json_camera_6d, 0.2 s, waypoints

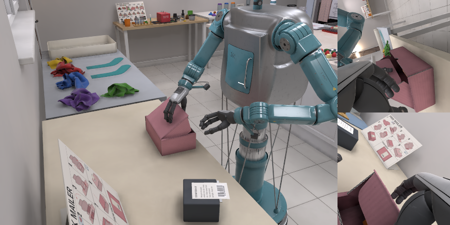R 30 25 1302, -10 95 29, -64 16 -75, 67, tips 17 4 124, 21 86 125, 4 85 125. L 147 66 1204, -85 52 6, 22 46 -86, 31, tips 15 -24 124, 21 -69 125, 4 -70 125. Base. Camera 718, -3 -90 -44
{"right": {"position": [0.030, 0.025, 1.302], "rotation": [0.759, 0.262, -0.596, -0.643, 0.158, -0.749], "gripper": 0.067, "thumb": [0.017, 0.004, 0.124], "index": [0.021, 0.086, 0.125], "middle": [0.004, 0.085, 0.125]}, "left": {"position": [0.147, 0.066, 1.204], "rotation": [0.475, 0.718, 0.509, 0.218, 0.464, -0.859], "gripper": 0.031, "thumb": [0.015, -0.024, 0.124], "index": [0.021, -0.069, 0.125], "middle": [0.004, -0.070, 0.125]}, "base": [0.000, 0.000, 0.000]}

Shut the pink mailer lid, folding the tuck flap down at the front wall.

{"right": {"position": [0.043, 0.038, 1.314], "rotation": [0.765, 0.254, -0.592, -0.623, 0.056, -0.780], "gripper": 0.054, "thumb": [0.016, 0.006, 0.124], "index": [0.021, 0.083, 0.125], "middle": [0.004, 0.084, 0.125]}, "left": {"position": [0.147, 0.066, 1.204], "rotation": [0.475, 0.718, 0.509, 0.219, 0.464, -0.859], "gripper": 0.031, "thumb": [0.015, -0.024, 0.124], "index": [0.021, -0.069, 0.125], "middle": [0.004, -0.070, 0.125]}, "base": [0.000, 0.000, 0.000]}
